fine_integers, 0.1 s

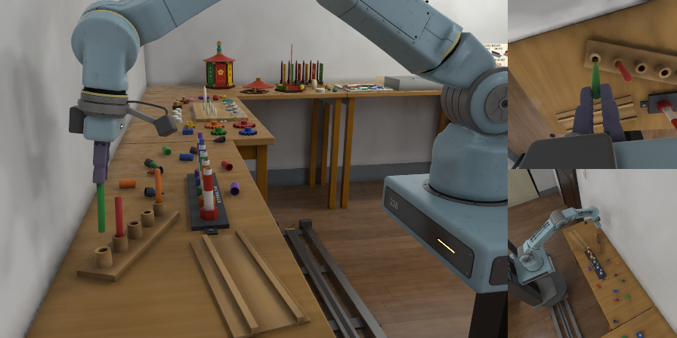R 714 67 159, 15 7 -99, -1 -100 -7, 9. Base. Camera 589 703 361, -15 -94 -30, -99 16 0
71442,6656,15937,-30640,229,-2267,936,0,0,0

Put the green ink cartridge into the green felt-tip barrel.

70316,4650,21041,-30822,2108,-2037,0,6,0,0
